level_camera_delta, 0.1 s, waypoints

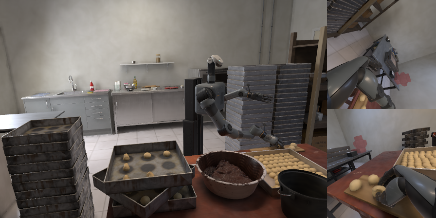R 917 687 1478, 73 68 10, 24 -11 -97, 17, tips 18 32 122, 25 65 124, 6 67 124, -13 40 61. L 908 337 1727, 43 -2 -90, -84 -37 -40, 96, tips 17 13 122, 29 -106 123, 6 -107 125, -18 -107 121. Base. Camera 722, -1 23 97, 100 4 0

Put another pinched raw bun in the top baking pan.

R500485500501501500486t499501500i500497499m500497500r500500499 L500500500 B500500500
